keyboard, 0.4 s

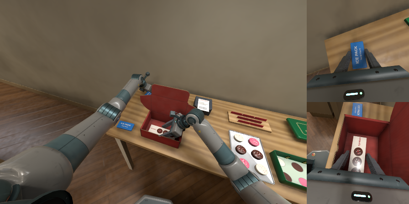R 56 641 389, -54 82 20, 35 0 94, 69. L -28 646 792, 32 82 48, 83 0 -55, 56. Base. Camera 667, 0 70 72, 100 0 0

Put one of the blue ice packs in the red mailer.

R> d7 r18 s2 L> a1 r19 s1 x1
